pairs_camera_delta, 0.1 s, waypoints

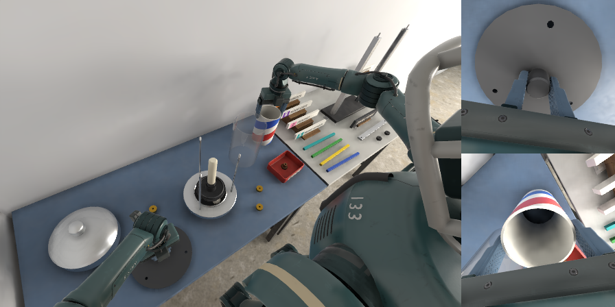R 164 -168 960, -12 63 77, 97 -11 24, 96. L -211 300 685, -12 62 77, 82 -38 43, 31. Base. Camera 766, 11 -63 -77

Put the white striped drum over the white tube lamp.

R: position x=+5 y=-30 z=-39 rotation rx=+0.0 ry=-0.2 rz=-0.2 grip=-3 | L: position x=-1 y=+0 z=+1 rotation rx=-0.2 ry=+0.1 rz=-0.8 grip=-10 | base forward=+0 left=+0 turn_left=+0.0
